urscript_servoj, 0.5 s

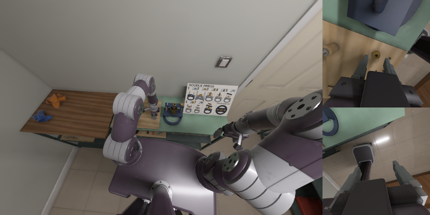R joints 28 -7 31 131 0 25 -28, 258 -293 332, 0 0 -100, 0 -100 0, 94. L joints -2 55 37 78 1 11 -71, 428 177 66, -1 0 -100, -95 -32 1, 46. Torso joints 875. Camera 9 15 936, 51 12 -85, 23 -97 0
servoj([0.4862, -0.1168, 0.5362, 2.2937, -0.0020, 0.4279, -0.4845]) # right
rq_move(0) # right
servoj([-0.0300, 0.9537, 0.6525, 1.3545, 0.0243, 0.1930, -1.2388]) # left
rq_move(129) # left
set_torso([0.875])

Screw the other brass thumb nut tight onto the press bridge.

servoj([0.4851, -0.1155, 0.5361, 2.2924, -0.0031, 0.4288, -0.4824]) # right
servoj([-0.0326, 0.9879, 0.6502, 1.3298, 0.0218, 0.1838, -1.1753]) # left
